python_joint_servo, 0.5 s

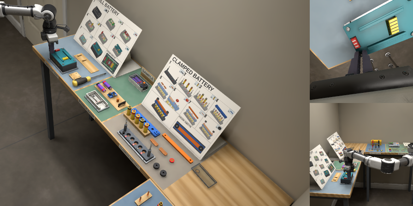R joints -54 95 87 92 -95 -93 154, 783 76 63, 0 0 -100, -21 -98 0, 8. Torso joints 567. Base. Camera 144 -1223 1111, 56 46 -69, 74 -65 17
arm.servo_j([-0.945, 1.665, 1.512, 1.605, -1.666, -1.625, 2.690])
arm.gripper.move(0.008)
torso.move(0.567)
base.move(0.000, 0.000, 0.000)

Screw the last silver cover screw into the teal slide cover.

arm.servo_j([-0.945, 1.664, 1.512, 1.605, -1.666, -1.625, 2.876])
arm.gripper.move(0.023)
